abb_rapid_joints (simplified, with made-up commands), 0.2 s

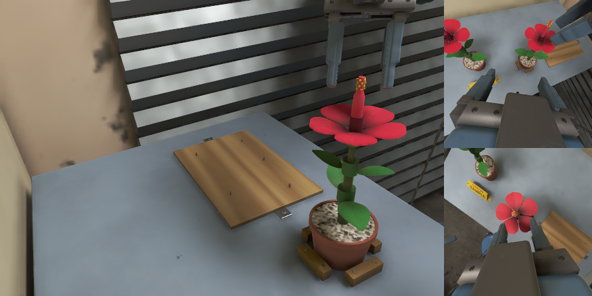R joints -12 17 104 9 -98 -18, 583 -75 260, 35 22 -91, 54 -84 0, 50. L joints -3 1 116 27 -82 -36, 537 92 258, 51 -48 -72, -69 -73 0, 94. Torso joints 785. Base. Camera 958 144 411, -51 -70 -50, -78 63 -7
T_ROB_R: MoveAbsJ [-12.0,17.2,103.6,8.5,-97.8,-18.2], v10, fine, tool0;
T_ROB_R: g_MoveTo 50.3;
T_ROB_L: MoveAbsJ [-2.9,1.1,115.9,27.3,-81.6,-35.9], v10, fine, tool0;
T_ROB_L: g_MoveTo 94.0;
Set_torso [785.1];
Set_base [0.0,0.0,0.0];

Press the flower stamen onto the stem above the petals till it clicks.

T_ROB_R: MoveAbsJ [-9.1,10.1,113.9,11.5,-96.8,-19.8], v300, fine, tool0;
T_ROB_L: MoveAbsJ [-2.9,1.1,115.8,27.3,-81.5,-35.9], v10, fine, tool0;
Set_base [0.2,0.1,0.0];
